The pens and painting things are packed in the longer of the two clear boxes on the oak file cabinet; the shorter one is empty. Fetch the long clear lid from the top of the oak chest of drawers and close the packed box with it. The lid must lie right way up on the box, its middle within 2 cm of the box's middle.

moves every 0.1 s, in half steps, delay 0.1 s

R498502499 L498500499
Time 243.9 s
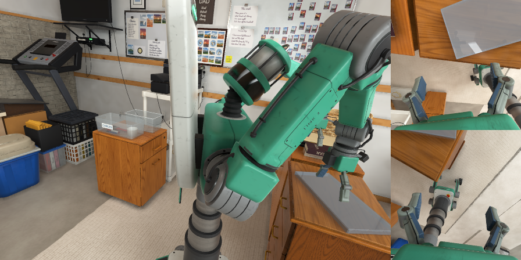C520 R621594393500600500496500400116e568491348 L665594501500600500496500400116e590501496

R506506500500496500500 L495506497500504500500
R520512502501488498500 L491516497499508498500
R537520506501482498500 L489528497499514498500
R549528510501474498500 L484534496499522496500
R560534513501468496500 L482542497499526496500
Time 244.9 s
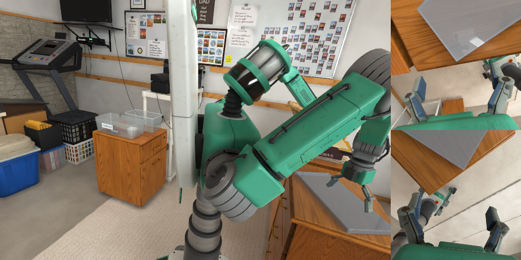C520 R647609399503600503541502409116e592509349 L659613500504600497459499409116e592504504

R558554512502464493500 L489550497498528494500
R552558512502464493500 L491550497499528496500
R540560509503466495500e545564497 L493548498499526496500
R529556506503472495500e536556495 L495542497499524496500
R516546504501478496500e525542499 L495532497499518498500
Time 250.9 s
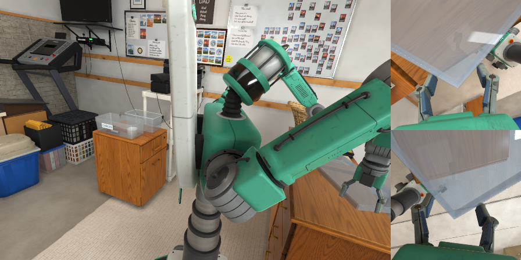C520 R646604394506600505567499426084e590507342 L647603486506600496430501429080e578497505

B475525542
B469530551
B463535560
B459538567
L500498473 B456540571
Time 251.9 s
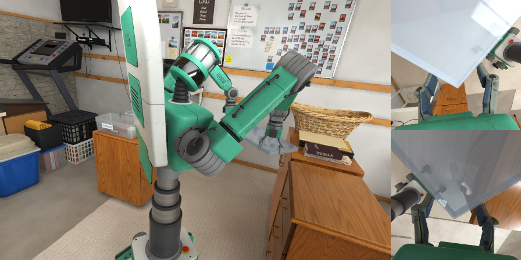C520 R589604495504600507595498470084e569507416 L543604575508600498475501403080e481497555

B457539570
B461536563
B466532556
B472527548
B478522538
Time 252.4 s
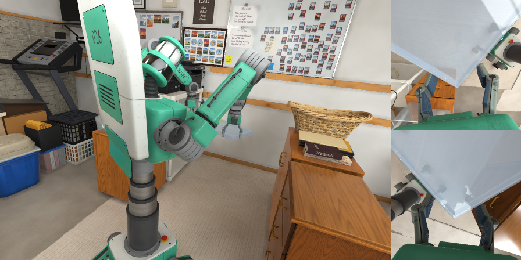C520 R554603523503600507599498489084e548507445 L493604592509600500495501400080e431497559

B484516527
B490509516
B496504506
B500505502
B501511504
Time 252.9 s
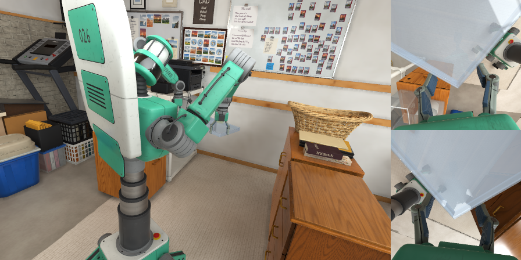C520 R544604529502600508600499495084e542507451 L480603595508600501501501400080e419497559

B500519506
B500527509
B499535512
B499540514
B499545516
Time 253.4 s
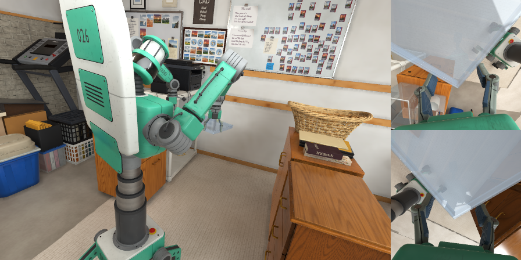C520 R530604544501600508600499499084e530507468 L463603607508600501505501400080e402497570

B498550518
B498555520
B498559522
B497563524
B497567525
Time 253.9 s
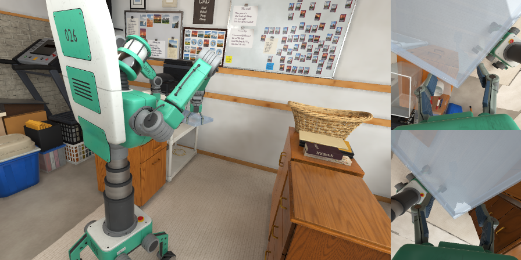C520 R500604573501600508600499507084e506507496 L428603630508600502513501401080e371497588

B497569525
B497571526
B497572526
B497572526
B497570526
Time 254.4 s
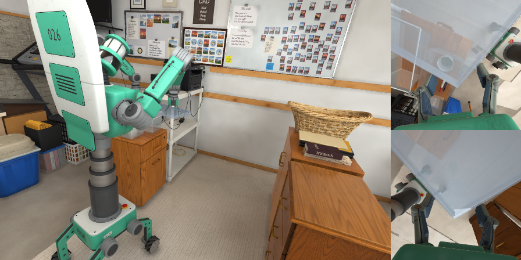C520 R459604604500600508599499517084e473507528 L382604654508600503523501403080e330497606

B497569526
R474498510506492505500 B498567525
B498564524
B498560522
B498556521
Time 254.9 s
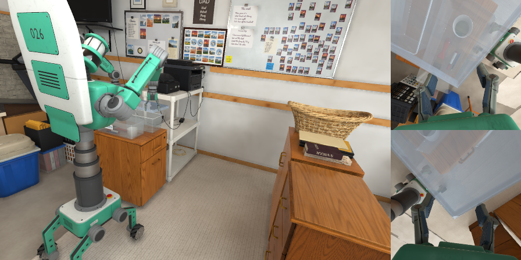C520 R418604630499600508597498526084e441507555 L337604673508600503532501405080e290497620

B498551519
B498546517
B498540515
B499534512
R481498508 B500527509
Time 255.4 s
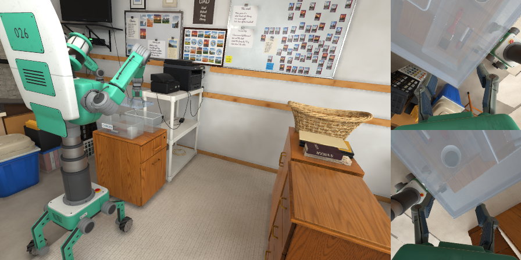C520 R388603645500600508595497532084e418507571 L304604682508600504537501407080e264497626

B500519508
B500511505
hold
hold
hold
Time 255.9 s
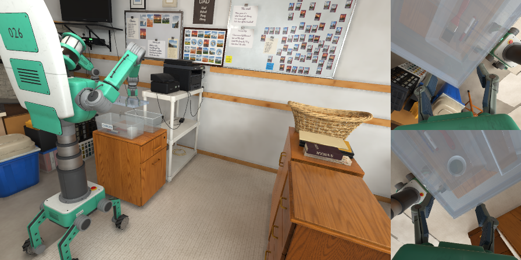C520 R384604647498600508594499533084e415506573 L300603684507600504539501408080e260496626

hold
hold
hold
hold
hold
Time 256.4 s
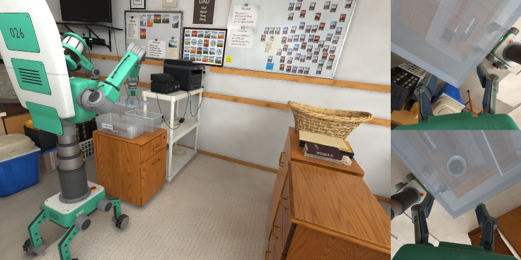C520 R383604648499600508594499533084e414507574 L299604684507600504539501408080e259496627

hold
R470512499 L525512478
R464528492 L520530469
R461544489504490505500 L516546462501504496500
R461554487 L513554461
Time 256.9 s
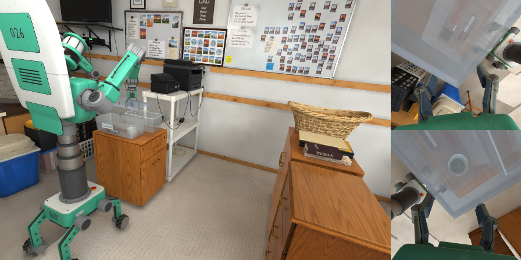C520 R382610645499600508594499534084e413507575 L297610681507600504539501408080e259497628

R461560489 L514562462501504496500
R464560492504490505500 L517562468
R468550499 L522552475501504496500
R470538503 L523538480
R471520507 L526520484
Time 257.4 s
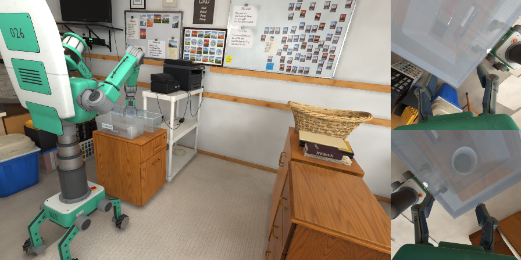C520 R380625642498600508594499535084e409511581 L295624677507600504541501409080e264501632

hold
hold
hold
R471516509 L526520490
R470534511503492503500e472530538 L526540490
R471544513e471534542 L525548492
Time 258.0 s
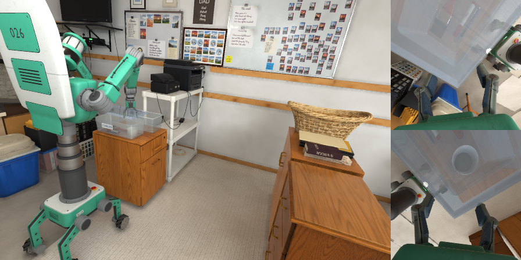C520 R380628642499600508594499535084e408514584 L295628676507600504541501409080e265504635

R470542511e470532538 L527544492500506494500
R471538509e469530535 L526540490
R471536507e470530532 L528536488
R471532509e472528531 L528532488
R471528509506492505509e473526529 L528528489501506496509
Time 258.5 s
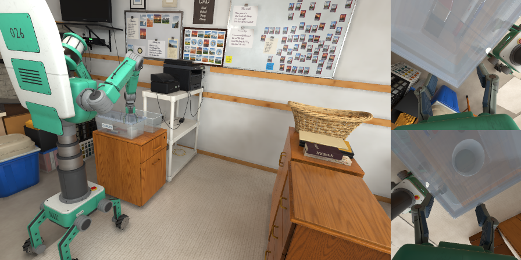C520 R380639642499600507594498535084e406520590 L295640677508600504541500409080e269511641

R472522511e474524525 L528522489
R471516509e475520520 L528516488
R473508508e476516518 L528508488
Re482514516
hold
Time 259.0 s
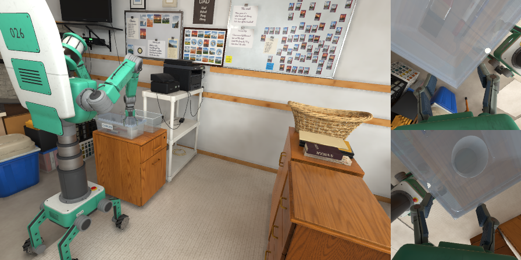C520 R379644642500600509594498534086e404521591 L295645676509600504543500410082e271514643

hold
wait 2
R486502502502488506529 L513498496499512498534
R497500497 L504496499
R502500493 L498496499
R505498490 L493494498
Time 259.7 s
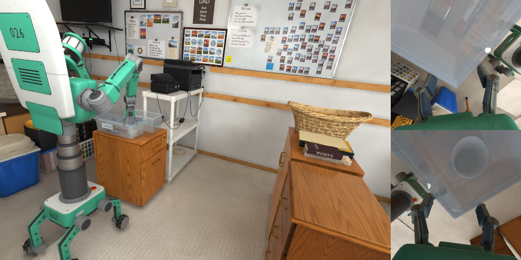C520 R379643642498600509593499536085e406521591 L295644677509600504541500409081e269514643

R511492486 L489490497
R509484487 L488482495
R506470486 L489468493
R506454486 L489454493
R508440485 L489438493
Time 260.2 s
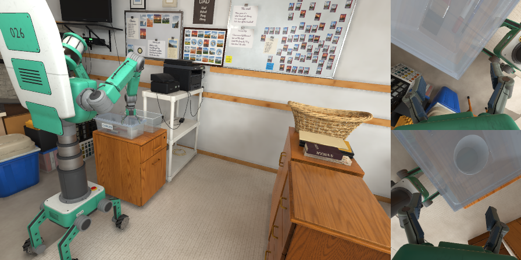C520 R381638640497600509592500538116e409516585 L291639676510599504538500408116e263508640

R508432485 L491430492
R506428486 L493426492
R505430488 L494428493
R505444490 L494442495
R505460494 L496460495
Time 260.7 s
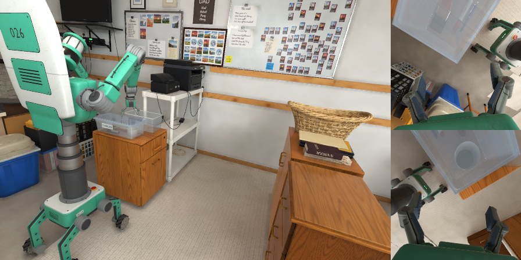C520 R382619636497599510592499538115e413506573 L289620675510599504538500408116e255497629

R503480497 L499480498
hold
hold
hold
hold
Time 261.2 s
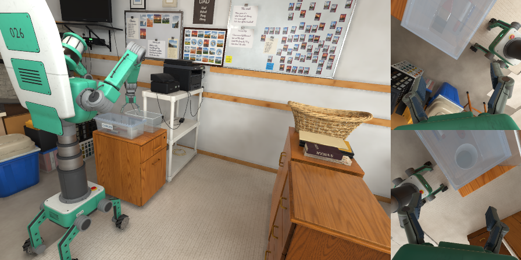C520 R382615636497600509592500538115e414505572 L288616675510599503538500408116e253496627

hold
hold
hold
hold
hold
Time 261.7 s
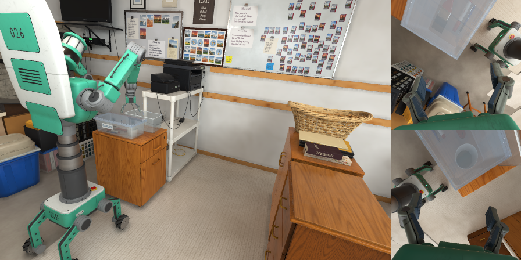C520 R382615636497600509592500538115e414505572 L288616675510599503538500408116e253496627

hold
hold
hold
hold
hold
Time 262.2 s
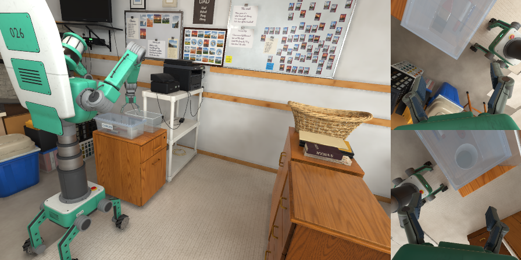C520 R382615636497600509592500538115e414505572 L288616675510599503538500408116e253496627

done
